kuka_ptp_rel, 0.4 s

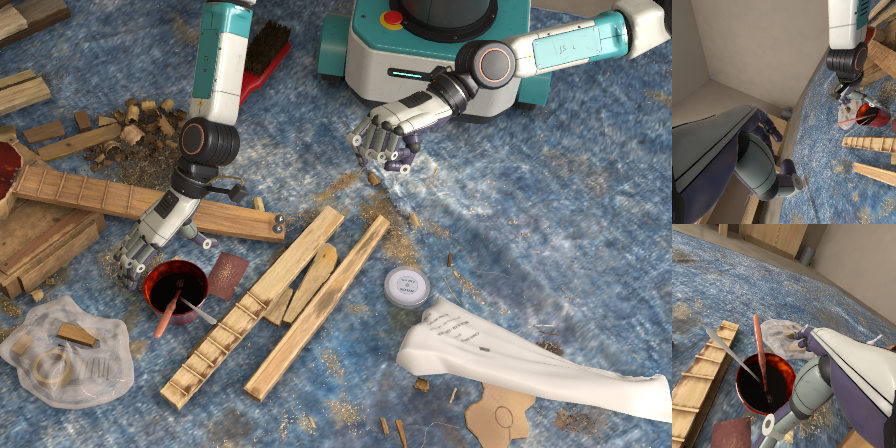R joints 28 23 -16 58 -26 -24 94, 557 -372 92, 23 14 -96, 70 -71 6, 93, tips 14 -31 109, 21 128 101, 4 126 108, -12 127 105, -31 120 82. L joints 34 28 -61 111 -26 -26 19, 497 -75 342, 62 -20 -76, -30 83 -47, 13, tips 17 -25 104, 17 -70 106, 6 -36 87, -9 -32 78, -19 -32 70. Torso joints 5. Camera 1445 -65 1551, -57 -4 -82, -14 99 6

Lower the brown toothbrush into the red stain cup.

R: PTP_REL {A1 -13.35, A2 6.74, A3 0.59, A4 26.03, A5 5.97, A6 -13.42, A7 -1.50}
R: SET_index({index_x 0.0, index_y -1.8, index_z 1.2})
L: PTP_REL {A1 -0.04, A2 -0.03, A3 0.02, A4 -0.12, A5 -0.04, A6 0.09, A7 0.04}
L: GRIP(12.9)
